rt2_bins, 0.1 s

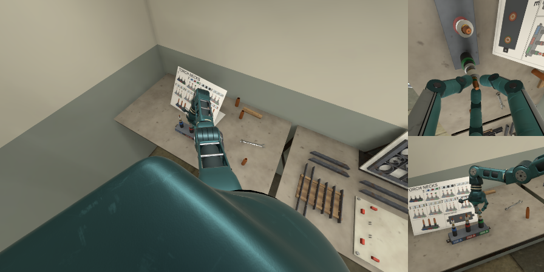R 393 453 155, 27 -8 -96, 91 -31 28, 16, tips 0 -16 152, 14 8 152, -14 8 153. Base. Camera 74 53 867, 34 40 -85, 76 -65 0

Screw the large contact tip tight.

0 128 128 128 129 127 168 227 128 128 128 128 128 128 128 128 128 128 128 128
